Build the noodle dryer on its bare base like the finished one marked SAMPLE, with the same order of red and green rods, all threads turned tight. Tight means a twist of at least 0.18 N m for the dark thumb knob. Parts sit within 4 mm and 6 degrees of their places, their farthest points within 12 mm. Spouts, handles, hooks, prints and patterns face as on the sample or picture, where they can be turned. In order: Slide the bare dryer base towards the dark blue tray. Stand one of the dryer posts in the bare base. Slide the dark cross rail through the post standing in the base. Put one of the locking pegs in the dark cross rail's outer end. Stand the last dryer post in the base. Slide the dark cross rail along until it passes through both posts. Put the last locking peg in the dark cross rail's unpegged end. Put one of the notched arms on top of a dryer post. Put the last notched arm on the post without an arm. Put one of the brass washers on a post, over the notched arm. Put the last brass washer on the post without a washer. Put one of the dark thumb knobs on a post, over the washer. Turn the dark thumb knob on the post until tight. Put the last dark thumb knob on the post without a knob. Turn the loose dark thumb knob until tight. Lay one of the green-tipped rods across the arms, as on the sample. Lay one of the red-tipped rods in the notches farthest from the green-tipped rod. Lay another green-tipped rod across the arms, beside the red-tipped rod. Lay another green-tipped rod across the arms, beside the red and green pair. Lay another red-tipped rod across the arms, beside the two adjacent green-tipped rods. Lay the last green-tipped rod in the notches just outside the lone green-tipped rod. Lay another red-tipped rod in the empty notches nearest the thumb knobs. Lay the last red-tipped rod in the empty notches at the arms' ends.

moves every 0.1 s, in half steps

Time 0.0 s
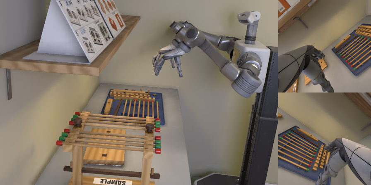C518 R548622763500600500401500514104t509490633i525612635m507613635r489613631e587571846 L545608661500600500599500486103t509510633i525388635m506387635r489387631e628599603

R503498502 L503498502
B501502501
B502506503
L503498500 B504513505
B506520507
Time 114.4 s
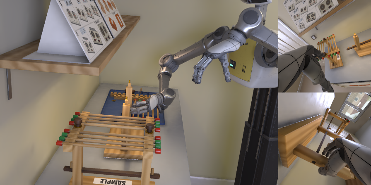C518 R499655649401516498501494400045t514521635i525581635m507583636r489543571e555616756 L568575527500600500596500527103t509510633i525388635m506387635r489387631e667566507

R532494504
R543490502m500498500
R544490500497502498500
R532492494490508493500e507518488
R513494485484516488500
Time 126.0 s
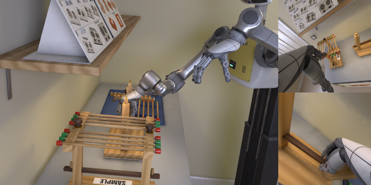C518 R494661631500600499400500501025t515528635i525569636m505569635r489543571e560633707 L568575527500600500596500527103t509510633i525388635m506387635r489387631e667566507

Ri501504500
Rt500501500m501502500
hold
hold
R502496504
hold
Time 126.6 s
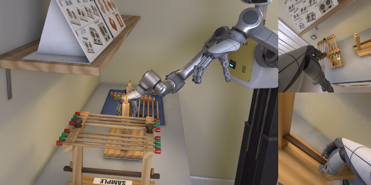C518 R494661631500600499400500500030t515527634i526573636m507574635r489543571e560633707 L568575527500600500596500527103t509510633i525388635m506387635r489387631e667566507

R500496503
R502490501
R501478498
R501470496
R502468494
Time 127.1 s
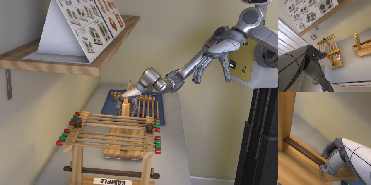C518 R494657630500600499400500501030t515527634i526573636m507574635r489543571e559632706 L568575527500600500596500527103t509510633i525388635m506387635r489387631e667566507

R504474495
hold
hold
hold
Rt500499500i500502500m500499500
Rt499491501i499512502m499492496
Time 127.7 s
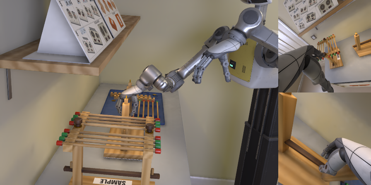C518 R494654629500600499400500500031t515527634i526575636m507573635r489543571e558631705 L568575527500600500596500527103t509510633i525388635m506387635r489387631e667566507

Rt496478502i496525502m499477476
Rt495469499i493531499m500476458
Rt496472497i493525496m502487458
Ri495514497m501496472
Rm500499488
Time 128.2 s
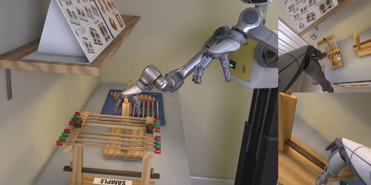C518 R494654629500600499400500500072t509492633i518611634m507548585r489543571e558631705 L568575527500600500596500527103t509510633i525388635m506387635r489387631e667566507

Rm500499495
hold
hold
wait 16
R499478504t501506501i500493501
R497454508t501509501i499489501
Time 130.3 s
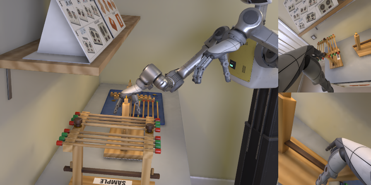C518 R494651629500600499400500500068t509493634i517607635m507547581r489543571e558630705 L568575527500600500596500527103t509510633i525388635m506387635r489387631e667566507

R493430512499502502500t502511501i500488501
R491416516t502510500i500490500e471466496
R491402523498504499500t502510500i500490500e467458498
R492396534497504498500t502510500i500490500e467458501
R495398548495502496500t502510500i500490500
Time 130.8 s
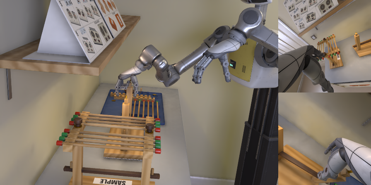C518 R491628635500600497400500503042t512510634i516590636m507547581r489543571e551622705 L568575527500600500596500527103t509510633i525388635m506387635r489387631e667566507

R498406563494502495500t502510500i500489500
R503422581493502492500t502510500i500489500
R506440594491502489500t502509500i500489500e480480557
R510462604491502486500t501507500i500495500e479474596
R514478612491502486500t501507500i499495500e486472621
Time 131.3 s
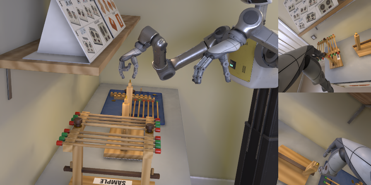C518 R493612657509599489401509504022t514524634i517576636m507547580r489543571e546617719 L568575527500600500596500527103t509510633i525388635m506387635r489387631e667566507

R517494616491502486500t500502500i500493499m500500499e499472633
R517502616489502485500t501516496i503479494m500500497r500500498e512468643
R518508615489502487500t500501500i500500499m500501500r500500501e524460649
R519512613489502487500t500502500i500501501m500500501r500500501e538452652
R518516615490504490500t499495502i498511503e551444651
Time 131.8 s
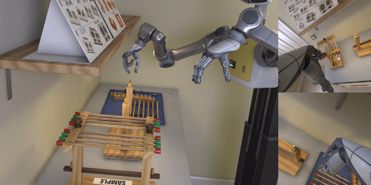C518 R497613686519596480402520505012t515530634i517569635m507547580r489543571e551608757 L568575527500600500596500527103t509510633i525388635m506387635r489387631e667566507

R518518615489504492500e562440645
R518520615490506493500e573458623
R519522613489506495500
R518524610491506496500
R518526610492508497500
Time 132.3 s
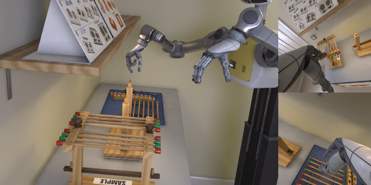C518 R502619714522593470404525508016t515528634i516573635m507547580r489543571e570599787 L568575527500600500596500527103t509510633i525388635m506387635r489387631e667566507

R518528610491508498500
R517530609492508501500
R518532607493508502500
R518534607493510502500
R518538605495510504500e578516525
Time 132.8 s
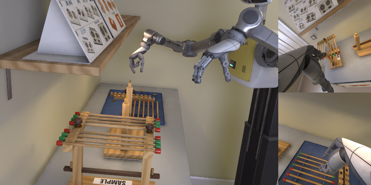C518 R506628743518591461404525513016t515528634i516573635m507547580r489543571e594599801 L568575527500600500596500527103t509510633i525388635m506387635r489387631e667566507

R519540603496510505500e574522517
R518544600496510505500
R518546600495508506500
R520548599497508508500
R520548599497510508500
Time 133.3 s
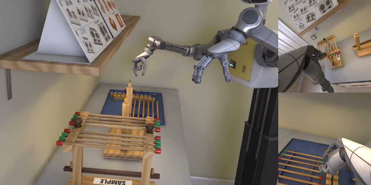C518 R510640769510590456404520520016t515528634i516573635m507547580r489543571e614605805 L568575527500600500596500527103t509510633i525388635m506387635r489387631e667566507

R521550597498510509500
R519550596498510509500
R519552596498510509500
R520554594499510512500
R520556594499510512500
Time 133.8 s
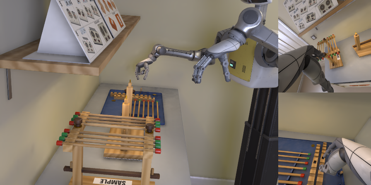C518 R513652792499589454405513527016t515528634i516573635m507547580r489543571e627611804 L568575527500600500596500527103t509510633i525388635m506387635r489387631e667566507

R519556593499510512500
R520556591500510510500
R520556591502510511500
R519554586499510512500
R516548576500510510500
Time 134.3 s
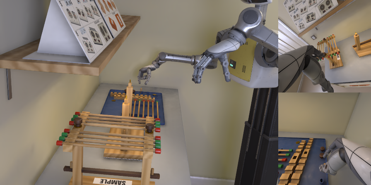C518 R518669818485587453407503536016t515528634i516573635m507547580r489543571e631616801 L568575527500600500596500527103t509510633i525388635m506387635r489387631e667566507

R513538559501508508500
R511528543501506506500
R508514523
hold
R501498498502500501500
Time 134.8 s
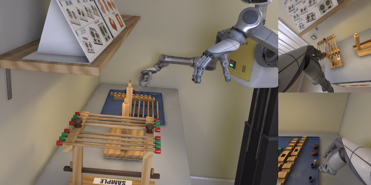C518 R519674826481587454408500539016t515528634i516573635m507547580r489543571e629618799 L568575527500600500596500527103t509510633i525388635m506387635r489387631e667566507

R501496498
hold
hold
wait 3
R502498497
hold
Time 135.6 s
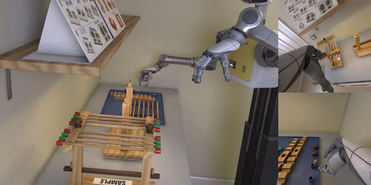C518 R519674826480587454408500539016t515528634i516573635m507547580r489543571e629619799 L568575527500600500596500527103t509510633i525388635m506387635r489387631e667566507

hold
hold
R496504485
R490510470
R488516469
R491518476
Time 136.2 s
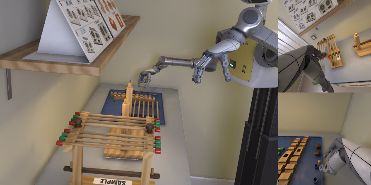C518 R517676821481587454408500539016t515528634i516573635m507547580r489543571e629621798 L568575527500600500596500527103t509510633i525388635m506387635r489387631e667566507

R495516484
R497514488
R500514490
R499512492
R501506496
